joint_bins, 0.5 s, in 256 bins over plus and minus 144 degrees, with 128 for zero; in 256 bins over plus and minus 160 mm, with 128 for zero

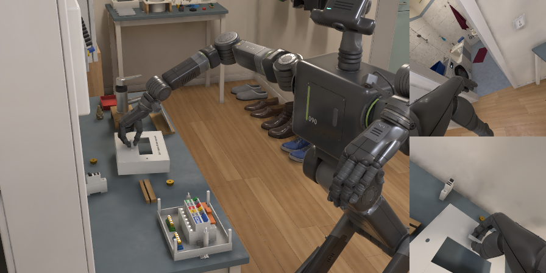R joints 68 90 -86 92 67 -37 36, 425 -583 89, 0 0 -100, 94 -35 0, 5, tips 15 37 124, 23 57 125, 6 57 125, -10 40 61, -21 39 55. L joints 96 74 -45 97 83 -104 19, 408 443 448, 0 0 -100, -100 0 0, 96, tips 15 12 123, 21 -106 124, 4 -106 125, -13 -107 122, -28 -104 102. Torso joints 315. Base. Camera 1104 1034 991, -47 -76 -45, -86 52 1

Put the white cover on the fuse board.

128 128 128 128 128 128 128 0 128 128 128 128 128 128 128 128 128 128 129 126 128 129 126 128 128 128 128 128 128 128 255 128 128 128 128 128 128 128 128 128 128 128 128 128 128 128 128 128 128 128
